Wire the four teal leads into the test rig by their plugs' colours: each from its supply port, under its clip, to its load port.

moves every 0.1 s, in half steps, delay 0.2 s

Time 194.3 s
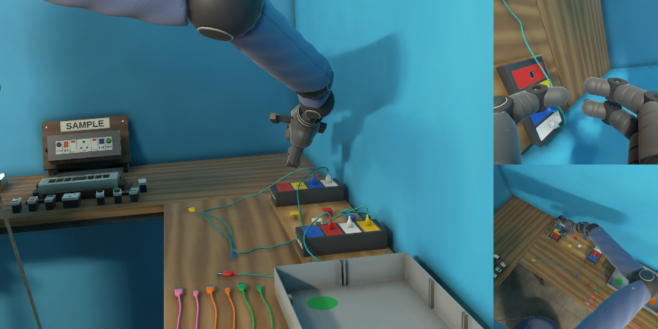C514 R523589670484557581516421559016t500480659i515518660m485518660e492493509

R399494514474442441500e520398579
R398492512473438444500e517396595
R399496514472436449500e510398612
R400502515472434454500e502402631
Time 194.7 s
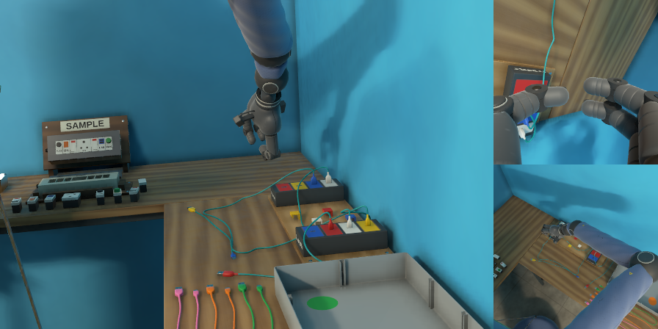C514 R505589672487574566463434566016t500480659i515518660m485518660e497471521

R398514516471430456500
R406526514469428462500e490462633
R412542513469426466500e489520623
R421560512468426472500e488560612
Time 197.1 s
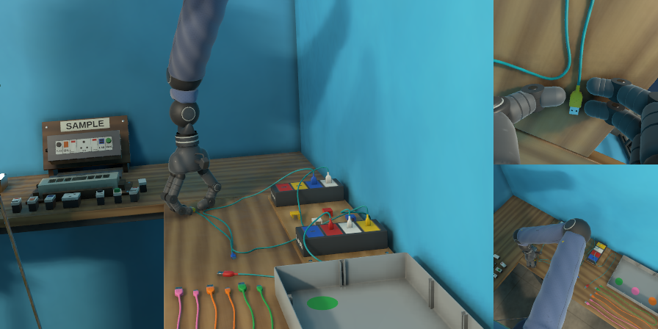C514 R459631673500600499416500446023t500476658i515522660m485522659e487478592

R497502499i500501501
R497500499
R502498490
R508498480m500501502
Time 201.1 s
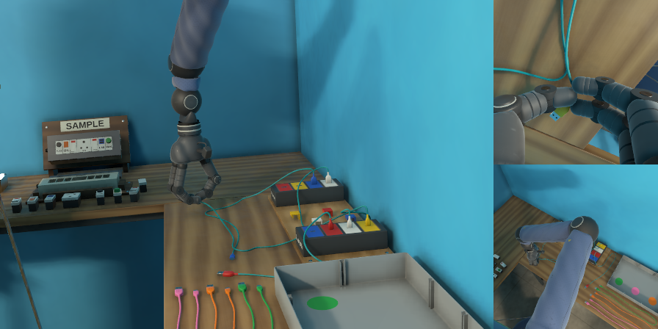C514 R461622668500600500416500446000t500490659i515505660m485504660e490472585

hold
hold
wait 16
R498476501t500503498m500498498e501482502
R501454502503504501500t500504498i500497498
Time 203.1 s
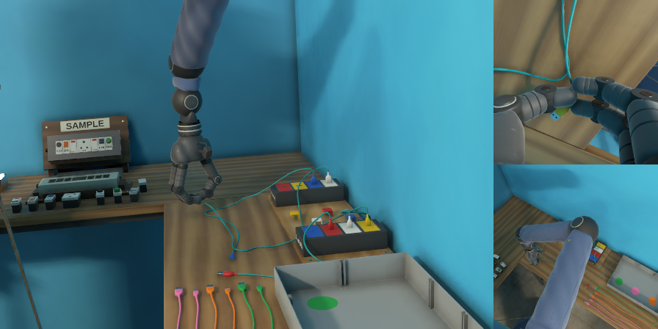C514 R462622668500600500416500446000t500490659i515505660m485504660e490472585

R505434502513530503500i500496498m500497498
R511430499525560505500t500505497m500496498
R519428497531574509500t500504497m500497498e530508370
R524430499531576513500t500505497m500496498e525512366
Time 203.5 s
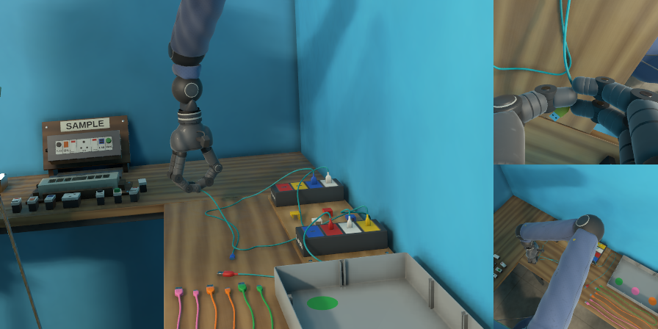C514 R463613668500600506409502459000t500490659i515505660m485504660e492467580

R530434501532576519500t500506496i500495497e517522363
R533440503532576524500i500494497m500495497
R539442507532574528500t500507495
R548450507532574531500t500508495i500493496m500494496
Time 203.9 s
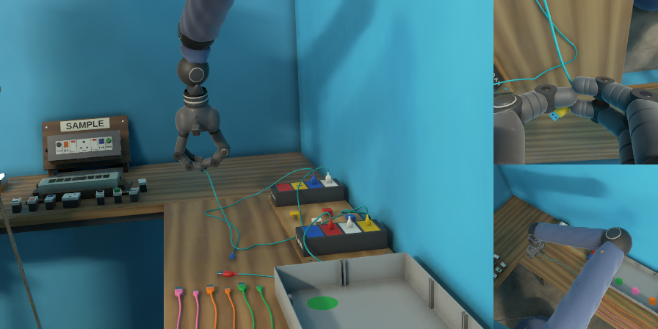C514 R467600668499597526400497507000t500490659i515505660m485504660e497469553

R555462506532570535500e488560380
R562470507532568540500e482566386
R567480508534566543500e475578394
R569490507534564548500
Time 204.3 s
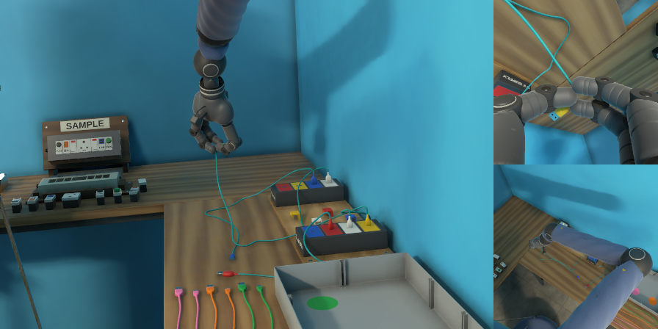C514 R480588670498587550426465557000t500490659i515504660m485504660e497479527

R572496508533562551500
R570500509532558553500
R570504509532554558500
R571506511531550561500e460590457
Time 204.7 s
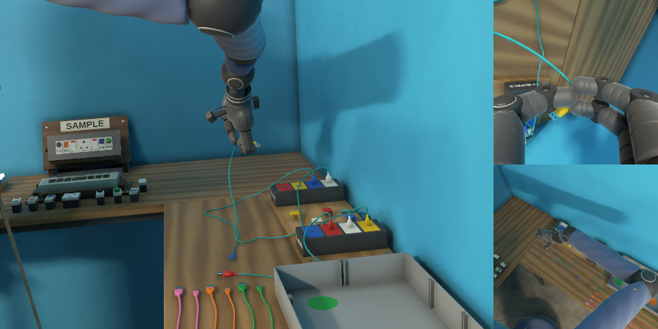C514 R495585672497572569475433570000t500490659i515504660m485504660e491495509

R571508511533548564500e460588471
R569510512532544567500
R570512509530540568500
R568514510531536569500
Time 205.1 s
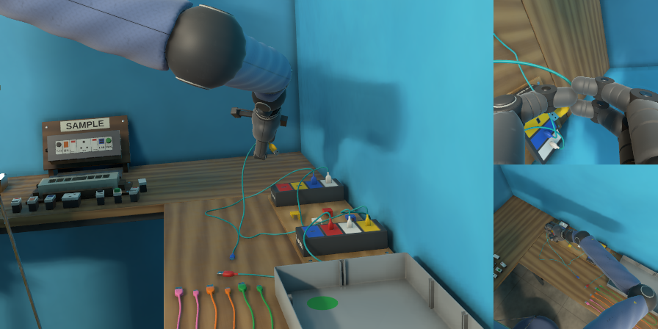C514 R510586675495554584533421552000t500490659i515504660m485504660e484512500

R566518511531532569500
R559518510528526567500e464580530
R543514509521518550500e474558529
R526508507514512531500
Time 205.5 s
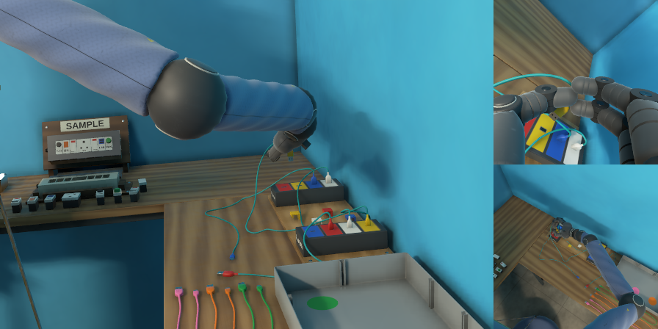C514 R525588677495532594579444524000t500490659i515504660m485504660e475531502

R509504504508506516500
Rt500507496i500494497m500495497
R498498501t500504497i500496498m500497498
Rt500504498m500497499
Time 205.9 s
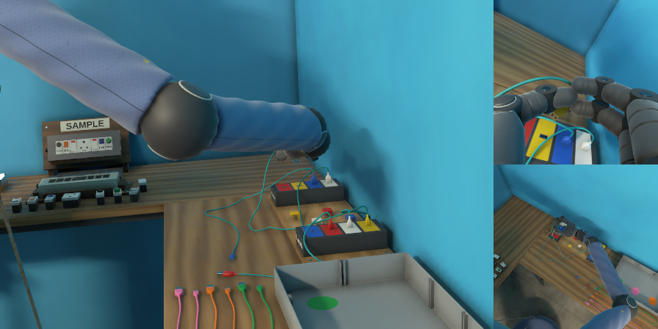C514 R531590678495523597591460514000t500490659i515504660m485504660e471540506

Ri500497498
hold
R497498504
hold
R497498504
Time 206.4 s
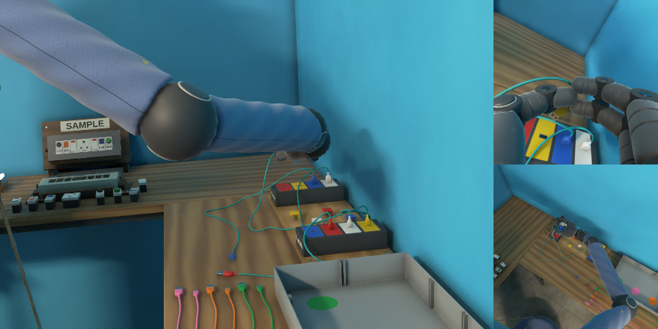C514 R531590678496523597591460513000t500490659i515504660m485504660e471540506

R496498502
hold
hold
hold
R494512496506486490500
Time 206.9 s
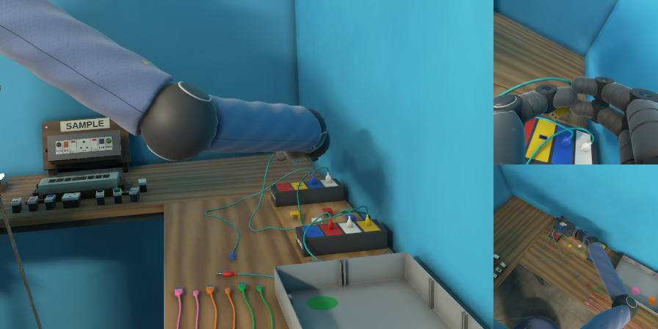C514 R531590678496523597591460513000t500490659i515504660m485504660e471540506

R488528495514472479500
R488536495519466475500i500496498m500497498
R488534495518468477500t500505497m500496498
R494530496513476482500t500506496i500495497m500495497
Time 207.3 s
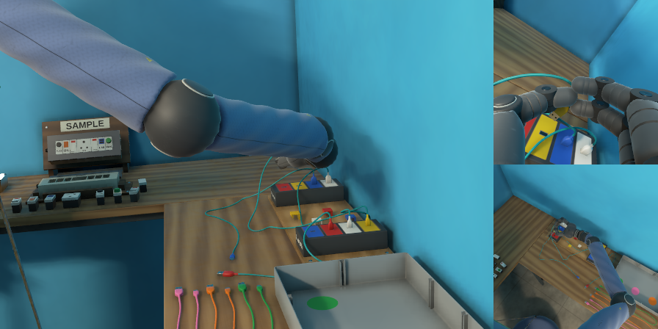C514 R529594677485517597584451522000t500490659i515504660m485504660e472540509

R496528500508486489500t500507496i500494497
R498522505t500508495i500494496m500494496
R500518504499498498500t500505497i500496498m500496498
R500512504t500504497m500497498
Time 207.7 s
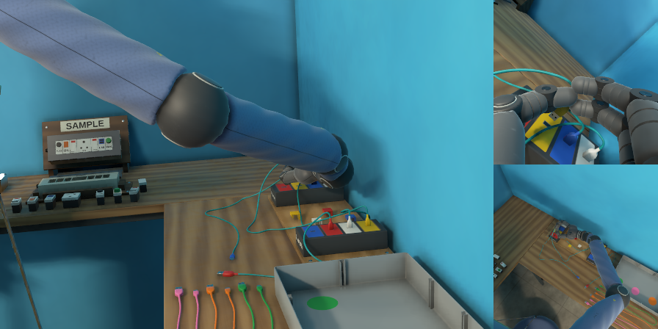C514 R528600676473511596575440528000t500490659i515504660m485504660e475538519

R499504503500500500500
hold
hold
hold
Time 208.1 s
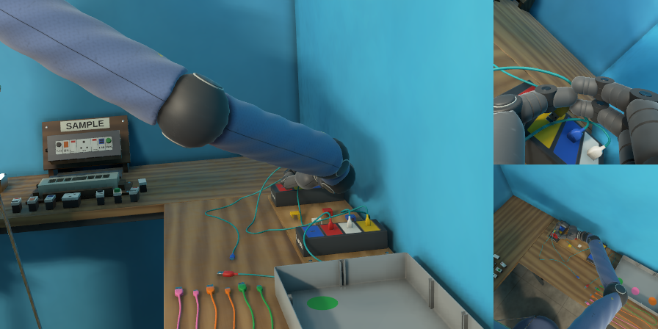C514 R529604677472511595574439529000t500490659i515504660m485504660e475539522

hold
hold
R498496501
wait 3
R497500499500496500500
R497502499500494500500
hold
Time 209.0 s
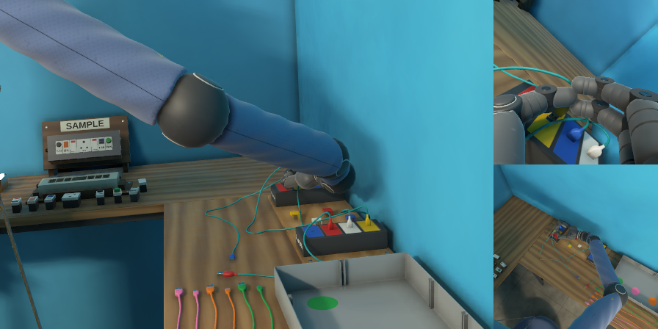C514 R529604677472511595574439529000t500490659i515504660m485504660e475539522

R496500502
R498498501
hold
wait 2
R499500503
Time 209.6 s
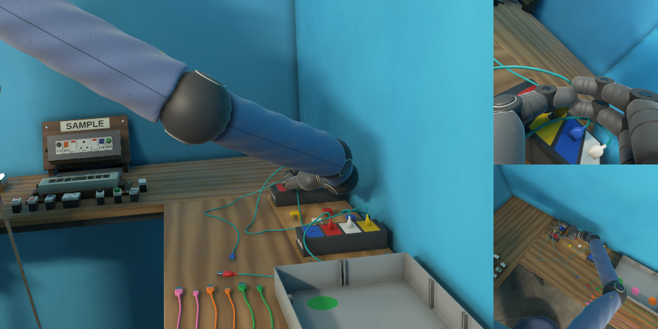C514 R529604676469511595573439531000t500490659i515504660m485504660e476538524

hold
R497500504
R496502502
R496504502
hold
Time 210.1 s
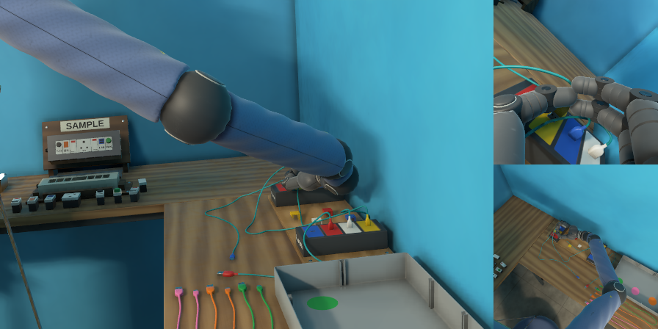C514 R529605677469511595573439531000t500490659i515504660m485504660e476538525

R496500502
hold
hold
Rt500506496i500495497m500495497
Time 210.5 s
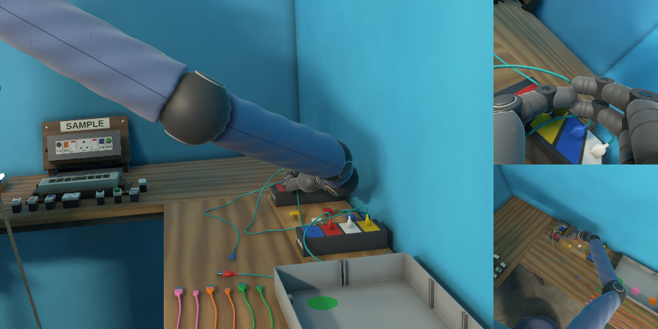C514 R529606677469511595573439531000t500490659i515504660m485504660e476538525

R498498501497500499500t500509495i500493496m500493496
R496500502492500497500t500510493i500492495m500492495
R496504500487500496500t500511492i500491494m500491494
R496506497482500496500t500510493i500491495m500492495
R496508497481500494500t500511492i500490494m500490494e520464499
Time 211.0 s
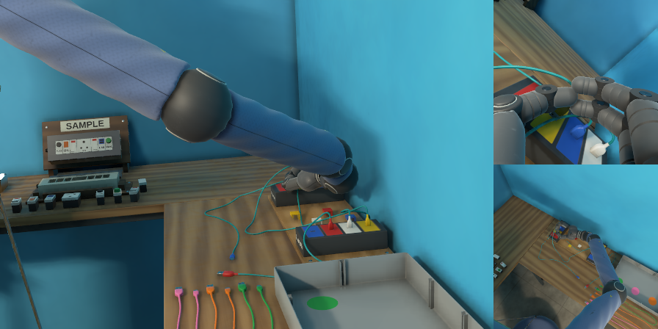C514 R529606677470514594573439533000t500491659i515504660m485504660e477537525

R496510497481500494500e521464501
R495512496479500495500e517470503
R493516495482500496500e511482503
R493520495487500497500e506490508
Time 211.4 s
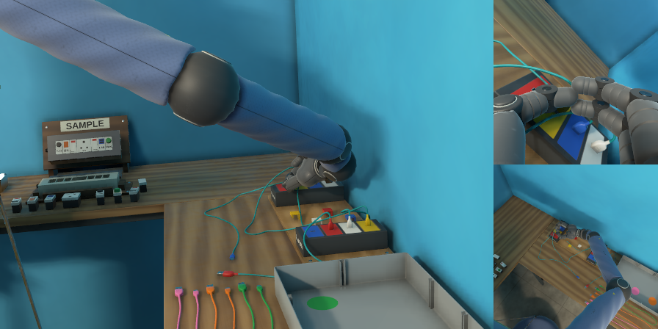C514 R529607677471527592570441540000t500491658i515505660m485505660e480531523

R491526496t500511493
R489532497
R489534497496500502500
R489540497
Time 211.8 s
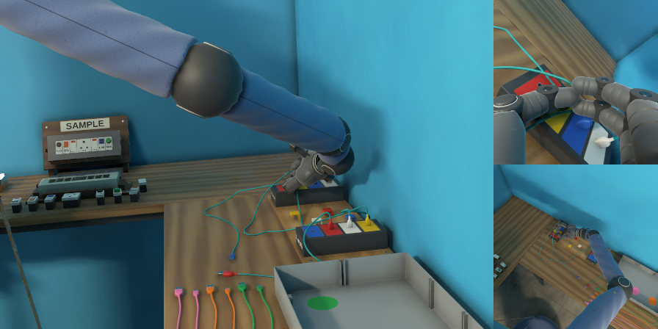C514 R528609676471534590568441544000t500492658i515505660m485507661e482527523

R492540497
R495540498
R493538499
R488538499
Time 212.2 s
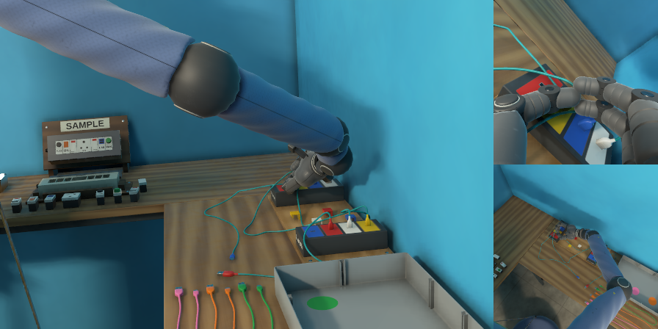C514 R528609676472534590567440544000t500494658i515506660m485509661e482528523

R488538495
R489538492
R494538492
R496538493
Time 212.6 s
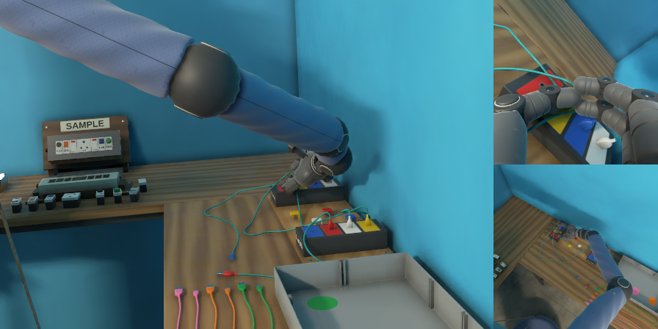C514 R528610676472534590567440544000t500495658i515507660m485510661e482528523

R495538496
R494538496
hold
R494538496
hold
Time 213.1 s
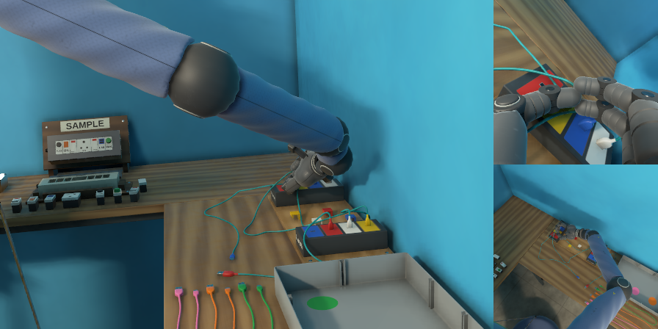C514 R528610676472534590567440544000t500495658i515507660m485510661e482528523

hold
R494528496
R494518496
R494508496
R492498497
R492498497
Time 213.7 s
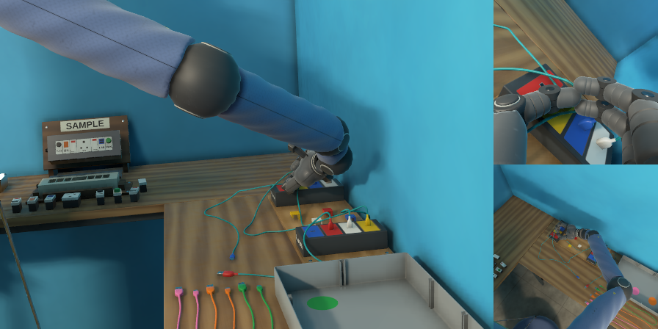C514 R528609676472535589567441544000t500495658i515507660m485510661e482528523

hold
Rm500486493
hold
hold
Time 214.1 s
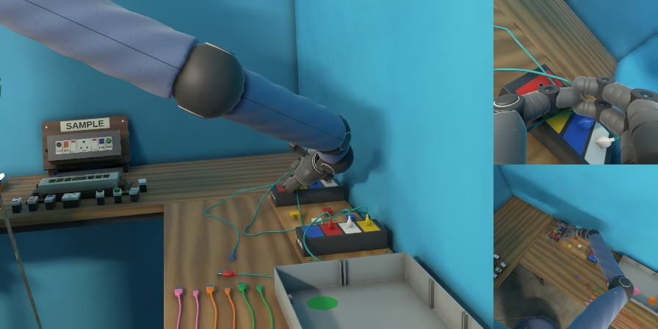C514 R528609676471535589568442545000t500494658i515506661m485508661e482527521

hold
Rt500504495i500494495m500492494
Rt500494499i500505498m500503497
Rt500488500i500512499m500510498
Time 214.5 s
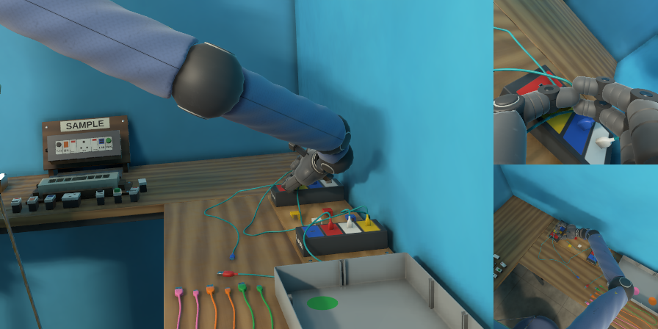C514 R528609676471535589568442545000t500493658i515505661m485507662e482527521

Rt500487502i500514501m500510499
Rt500490502i500512502m500510500
Rt500496501i500505501m500507501
R498498501t500499500i500501500m500505501
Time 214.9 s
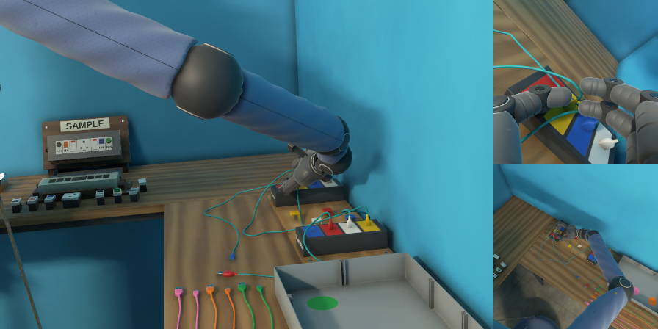C514 R527609675471535589568442545008t500484658i515514659m485514659e482527521

Rm500504501
Rm500503501
Rm500502501
R499498498m500501501
R499496494
R501490484m500500501
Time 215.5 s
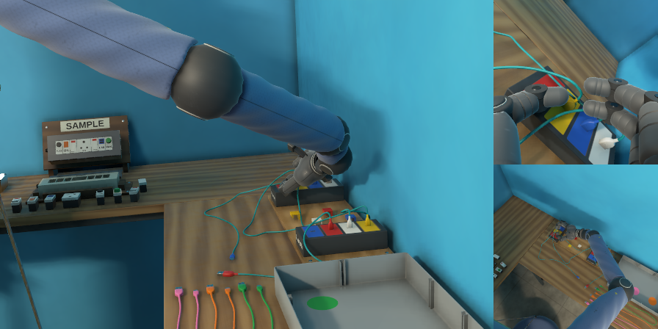C514 R527609675471535589569443545017t500480659i515519660m485521660e482527521

R501482475m500499500
R501468470m500498500
R500456473498500501500m500497499e506474468
R497444481492502502500e514460470
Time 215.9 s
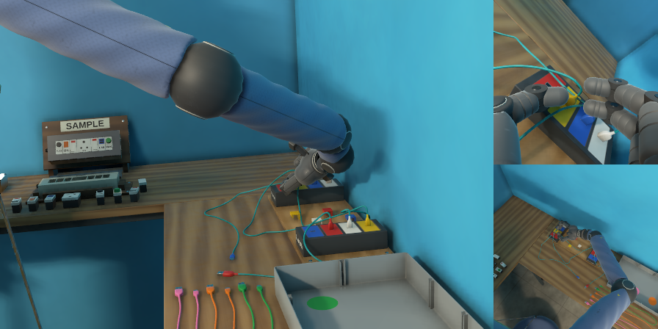C514 R528607671471535589569443545017t500480659i515519660m485521661e482526517

R493438486482504505500
R476438458468508507500
R456444424456512511500
R446462395452514511500e502422416
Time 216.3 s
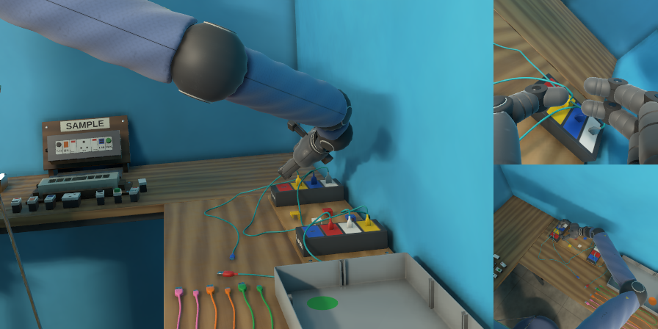C514 R527596666473542586571449548016t500480659i515519660m485518660e484519509

R440482387451516509500e497428425
R439494385452518507500e495434433
R438496388452518507500e493440443
R441496389452520507500e495444455
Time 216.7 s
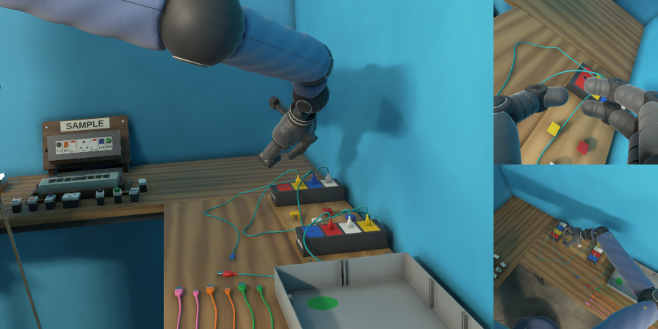C514 R516590644479568571581471552016t500480659i515519660m485518660e483503491

R440498387451522505500e497444463
R438506388452522502500e497452472
R439518390453524500500e498466483
R444540399452526498500e504480500
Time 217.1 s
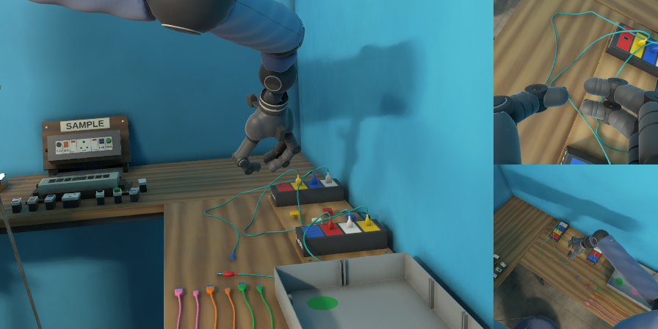C514 R504590619486587548589490544016t500480659i515519660m485518660e481491479

R448564407453526497500e510500520
R455580422455526496500e516516539
R463586436459524494500e519526551
R470570455467518492500e518524549
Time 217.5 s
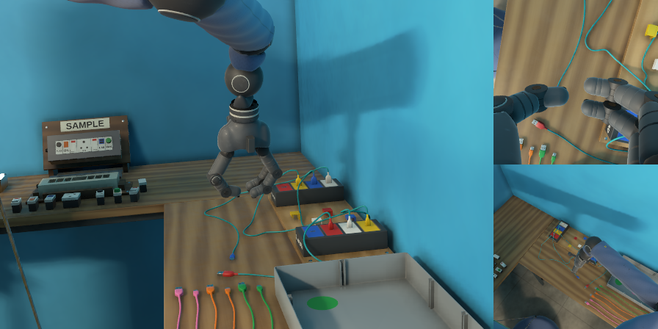C514 R493601597495598520596499527016t500480659i515519660m485518660e481487477

R481546472477512494500
R489522488
R494508496
hold
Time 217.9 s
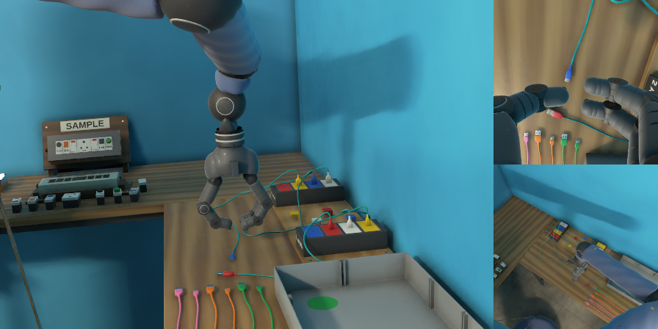C514 R489614588500600501599500515016t500480659i515519660m485518660e484491485

hold
hold
hold
R494516519500502500500
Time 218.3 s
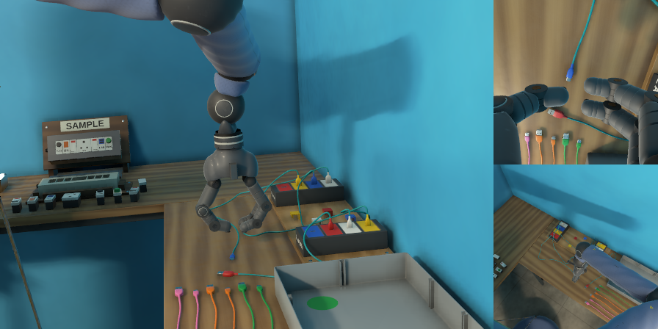C514 R489614587500600500599500515016t500480659i515519660m485518660e484492486

R490534537500504500500
R487542545499504498500
R489542539499504498500
R492542524e502526526
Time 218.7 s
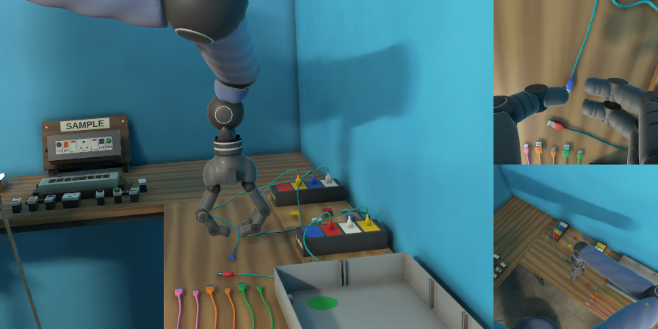C514 R488619592500600500599500514016t500480659i515519660m485518660e485495490

R494538510
R496530500
R497520499
R501508502
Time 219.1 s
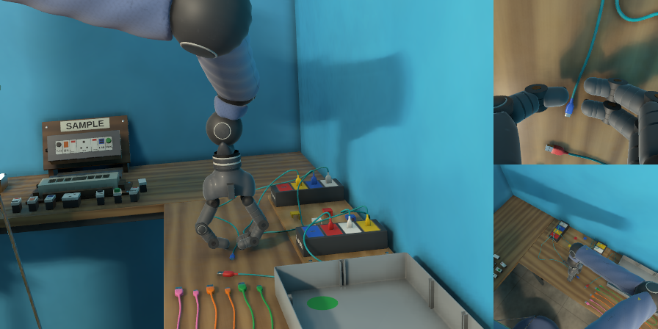C514 R486628596500600499599500512016t500480659i515519660m485518660e486501497

R499502503
hold
hold
R498502501
R498504501
